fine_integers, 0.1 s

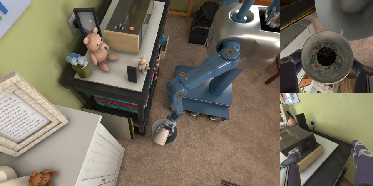R 668 -240 1120, 68 66 -33, 68 -73 -7, 126, tips 0 -75 146, 12 74 147, -12 74 147. L 323 573 362, 31 61 -73, -93 6 -35, 82, tips 0 51 146, 12 -48 146, -12 -48 146. Camera 416 863 1628, 12 -42 -90, -97 -24 -2
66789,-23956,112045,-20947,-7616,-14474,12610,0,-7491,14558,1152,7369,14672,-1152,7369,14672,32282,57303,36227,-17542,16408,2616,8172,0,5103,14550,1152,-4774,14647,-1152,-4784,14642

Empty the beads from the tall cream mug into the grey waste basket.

66771,-24009,112042,-20935,-7614,-14481,12610,0,-7487,14559,1152,7360,14675,-1152,7360,14675,31821,57459,36272,-16029,15907,3717,6722,0,1729,14065,1152,-2084,14350,-1152,-2020,14329
